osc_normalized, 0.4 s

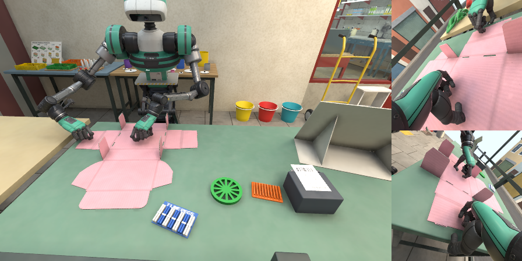R 513 -291 777, 3 8 -100, 26 96 8, 26, tips 16 19 106, 16 75 107, 6 44 74, -10 40 66, -21 39 60. L 518 -1 780, 8 -6 -100, -76 64 -10, 24, tips 15 -20 106, 16 -75 107, 6 -43 74, -10 -40 66, -22 -39 60. Base. Camera 1253 250 1297, -85 2 -53, 2 100 1

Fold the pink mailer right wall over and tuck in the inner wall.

[0.003, 0.074, 0.010, 0.005, 0.005, 0.012, 0.45, 0.008, -0.002, -0.004, 0.000, 0.000, 0.000, 0.000, 0.000, 0.000, 0.000, 0.000, 0.000, 0.000, 0.000, 0.000, 0.002, 0.001, 0.006, 0.000, 0.000, 0.000, 0.43, 0.006, 0.004, 0.005, 0.000, 0.000, 0.000, 0.000, 0.000, 0.000, 0.000, 0.000, 0.000, 0.000, 0.000, 0.000, 0.000, 0.000, 0.000]
